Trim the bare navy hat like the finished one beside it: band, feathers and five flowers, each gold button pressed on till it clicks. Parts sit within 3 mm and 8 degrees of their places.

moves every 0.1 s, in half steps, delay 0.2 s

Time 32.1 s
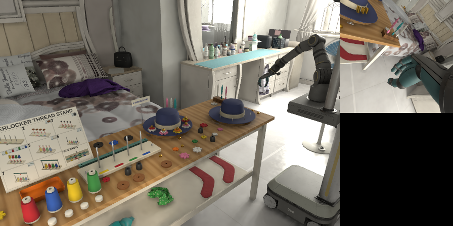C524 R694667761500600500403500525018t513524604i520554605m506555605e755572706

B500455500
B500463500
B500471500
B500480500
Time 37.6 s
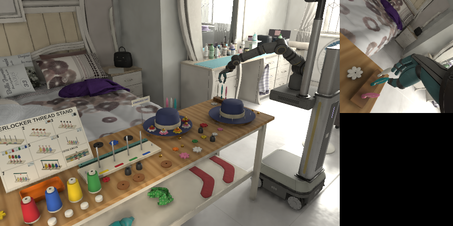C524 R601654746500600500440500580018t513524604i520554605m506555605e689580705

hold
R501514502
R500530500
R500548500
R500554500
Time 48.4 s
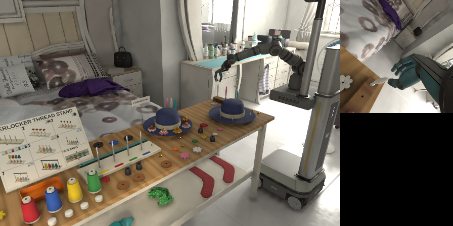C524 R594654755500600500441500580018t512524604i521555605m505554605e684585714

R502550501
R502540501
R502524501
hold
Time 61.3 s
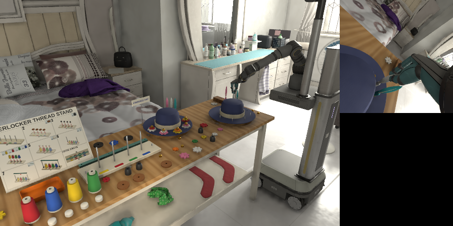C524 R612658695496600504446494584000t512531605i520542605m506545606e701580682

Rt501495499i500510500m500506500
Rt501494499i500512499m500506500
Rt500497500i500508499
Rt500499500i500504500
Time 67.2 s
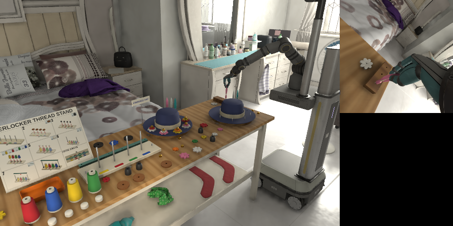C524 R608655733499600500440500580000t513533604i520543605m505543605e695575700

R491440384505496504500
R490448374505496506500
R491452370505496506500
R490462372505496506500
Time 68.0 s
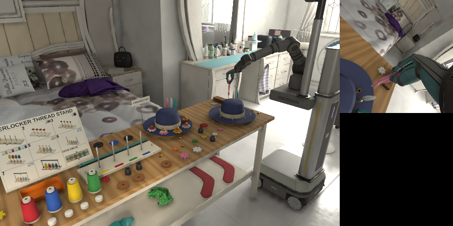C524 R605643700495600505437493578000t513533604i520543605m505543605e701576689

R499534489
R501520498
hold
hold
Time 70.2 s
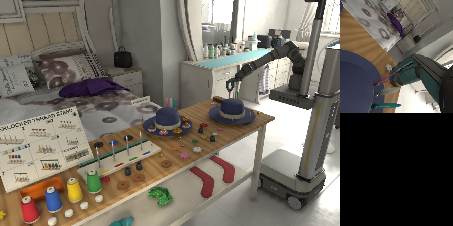C524 R605657696495600508437491577000t512533604i520543605m506543606e698582684

hold
hold
Rt501510496i499495498m499495497
Rt500503499i500498500m500498499
Rt500499500i500501500m500501500
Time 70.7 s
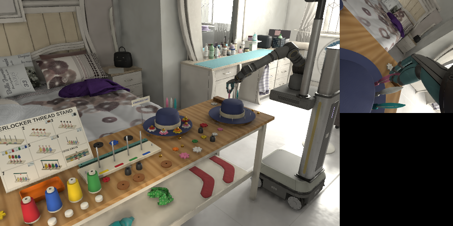C524 R605658696495600508437491577000t512533604i520543605m505543606e697583684

Rt500499500i499501500m500501500
Rt500498500i500504500m500502500
Rt500498500i500505500m500502500
Rt500495500i501510500m500507500
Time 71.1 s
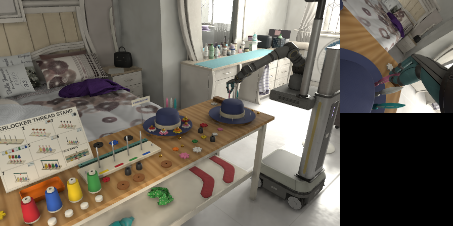C524 R605658696495600508437491577001t512530605i519543606m505545606e697583684

Rt500494500i501512501m500507500
Rt500497500i501510500
Ri500503499
hold
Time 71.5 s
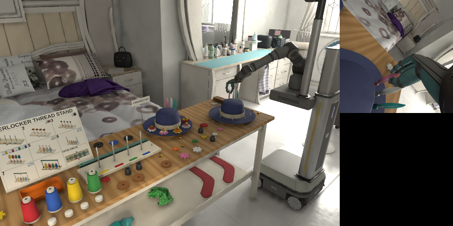C524 R605658696495600508437491577015t512525605i520554607m505552606e697583684

Rm500500499
hold
hold
hold
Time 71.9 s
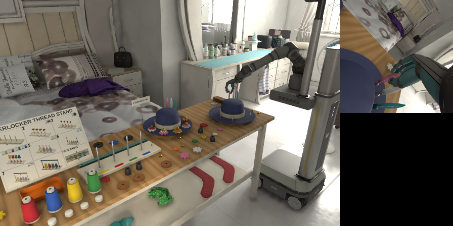C524 R605658696495600508437491577014t512526605i520552605m505552605e697583684

R500500500498496499500
R501500498496490499500
R501498498496484499500
R501498498494482500500
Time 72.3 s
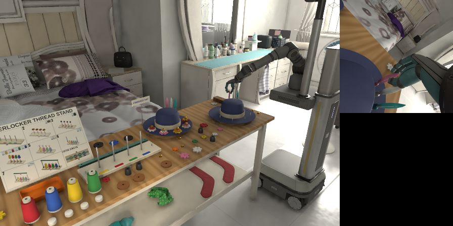C524 R605658696495600507435492576014t512526605i520552605m505552605e698582684

R501498498496482501500
R501498498496484501500
hold
hold
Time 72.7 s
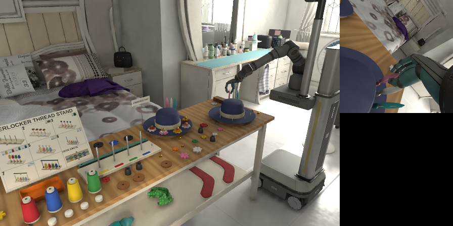C524 R605658695495600504429493570014t512526605i520552605m505552605e699580686

hold
Rt500504500i500497500m500498500
Rt500506500i500495500m500496500
Ri500495500m500496500
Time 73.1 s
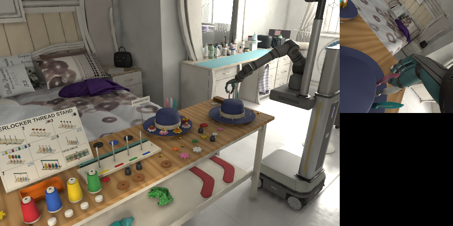C524 R605658695495600504427494568013t512526605i520552605m505552605e699579686

Rt500506500i500495500m500495500
Rt500505500i500494500m500495500
Rt500505500i500494500m500495500
Rt500501499m500495500
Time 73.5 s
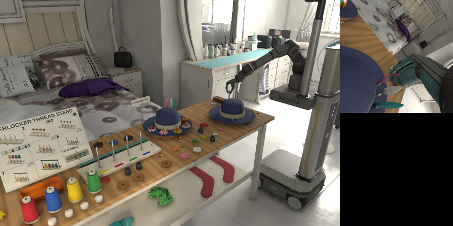C524 R605658695495600504427494568001t512533605i520546606m506547605e699579686

Rt501506498i499498499m500499499
Rt501510496i498497498m499498498
Rt501512496i499498498
Rt502512496i500497499m499496498
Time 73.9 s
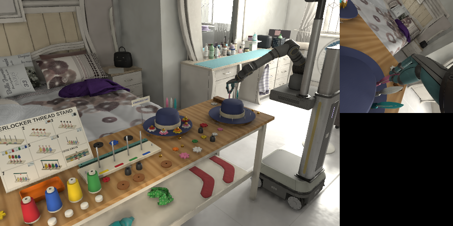C524 R605658695495600503427494568000t512533605i519542606m505545605e699579686

Rt502511497m500495498
hold
hold
R499500502498506499500
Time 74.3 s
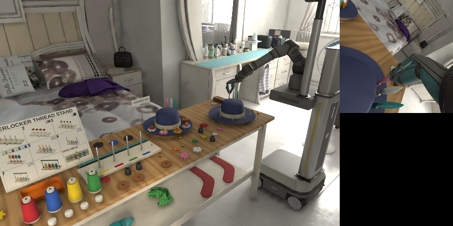C524 R605658695495600504427494568000t512533605i520542605m505545605e699579686

R499500502498512499500
R501500502500516500500
R501500502500518500500
R501500502500520500500
R501500502500520500500
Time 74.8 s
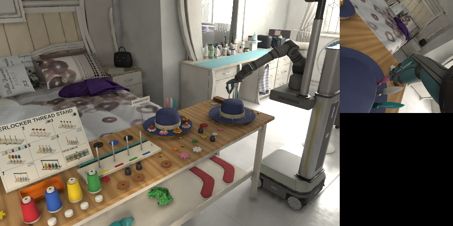C524 R605658695495600503431494572000t512533605i520542605m506545605e698580685

R501500502500522500500
R501500502500522500500
R501500502500522500500
R499500502500520500500
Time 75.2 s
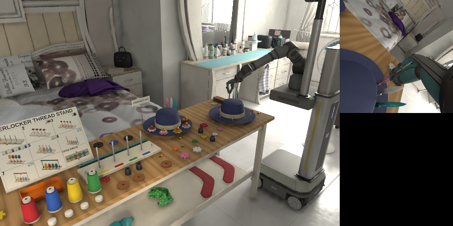C524 R605658695495600504439494579000t512533605i520542606m506545605e697583684

R499500504500518500500
R499500502500516500500t502508497i499498499m500496498
R501500502500512500500t501503499i500499500m500499499
Rt500499500i500501500m500501500
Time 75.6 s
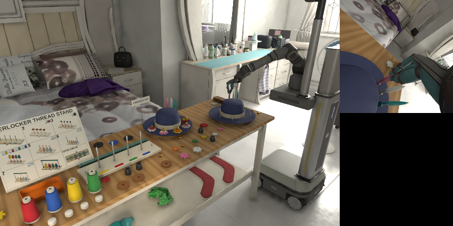C524 R605658695496600505449494586000t512533605i520542606m506545605e695585683

Rt500499500i500502501m500502500
Rt500499500i500503501m500502500
Rt500498500i500504501m500503500
Rt500495499i500508500m500505500
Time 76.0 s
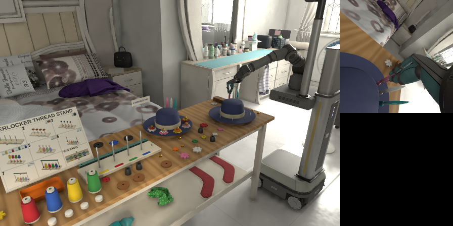C524 R605658695496600505452494587001t512531605i520542606m506547605e695586683

Rt501494500i500511500m500506500
Ri500509499m500503500
Rt501498500i500505499
hold
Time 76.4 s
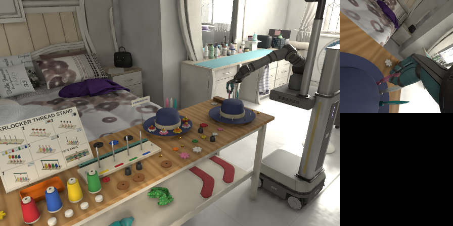C524 R605658695496600505452494587012t512527605i520551606m506552605e695586683

Ri500499500
hold
hold
hold
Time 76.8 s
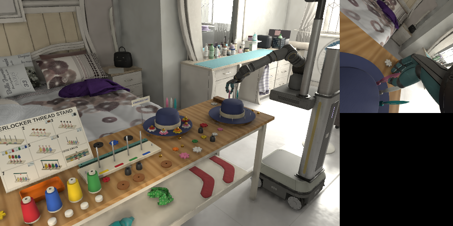C524 R605658695496600505452494587014t513526605i520553605m506552605e695586683

hold
R499478504
R498458508t500498500i500502500m500502500
R489436524498496499500t500492500i500508500m500508500
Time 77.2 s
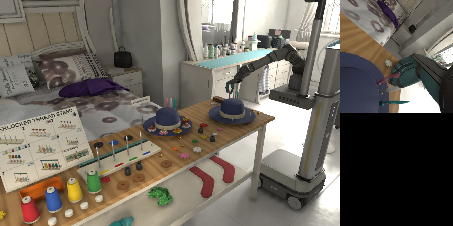C524 R605658695496600505452494587014t513526605i520552605m506552605e695586683

R480432546498490499500t500487500i500513500m500513500
R465454575496482499500t500483500i500517500m500517500
R454490599497476497500t500482500i500518500m499518500
R447532607497476497500t500484500i500515500m499515500
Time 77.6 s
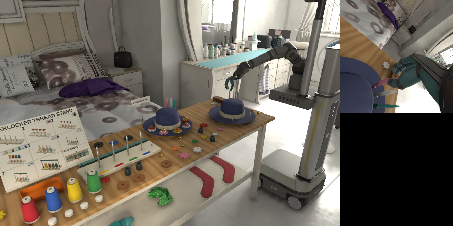C524 R603650699496600504449495586032t513517605i520562606m506562605e695582688

R447562607497476497500
R451584600497478497500
R454594597497478497500
R455598593496478499500
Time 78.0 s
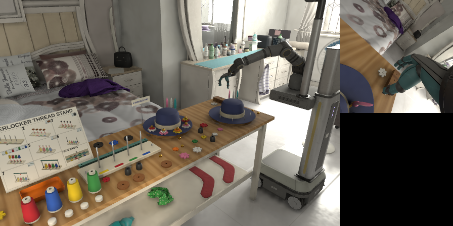C524 R595654714498600502439497579067t512499605i520579606m505579605e688585696

R459602588496480499500
R465602575498482499500
R475600557498486499500
R483586537
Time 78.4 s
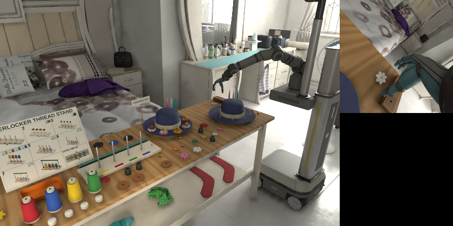C524 R588669728500600500430500571068t512498605i520579606m505579605e680594705

R492568521
R497542511
hold
hold
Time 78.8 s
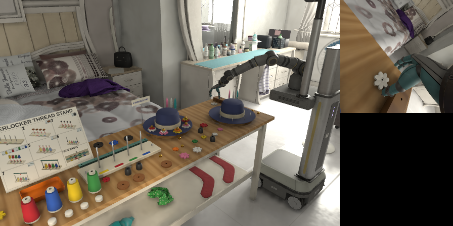C524 R585682734500600500427500568068t512498605i520579606m505579605e676602708

hold
hold
R500514500
R501530498
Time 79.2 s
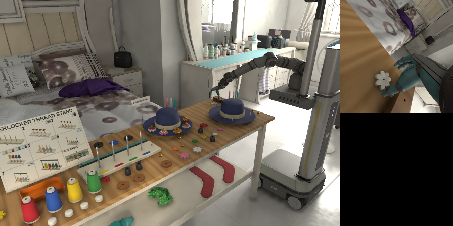C524 R585684734500600500427500568068t512498605i520579606m505579605e676603709

R501548498
R501554498500502500500
R500550500
R502540501
